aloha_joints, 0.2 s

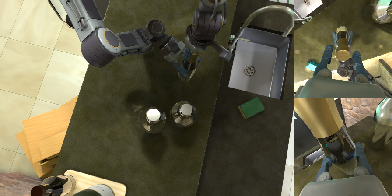R joints 92 -7 37 114 -35 77 -79, 334 97 138, 76 56 -34, 59 -81 0, 58. L joints 159 2 32 118 17 -43 -143, 329 94 273, 0 -1 -100, 32 -95 1, 50. Torso joints 786. Base. Camera 615 -120 1053, -22 4 -97, 25 97 -1
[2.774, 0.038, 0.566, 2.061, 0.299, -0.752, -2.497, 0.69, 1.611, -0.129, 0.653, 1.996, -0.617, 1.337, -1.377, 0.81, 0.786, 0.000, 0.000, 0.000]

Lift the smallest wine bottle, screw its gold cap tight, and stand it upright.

[2.813, 0.048, 0.570, 2.038, 0.303, -0.815, -2.503, 0.99, 1.612, -0.128, 0.656, 2.000, -0.617, 1.346, -1.377, 0.68, 0.786, 0.000, 0.000, 0.000]
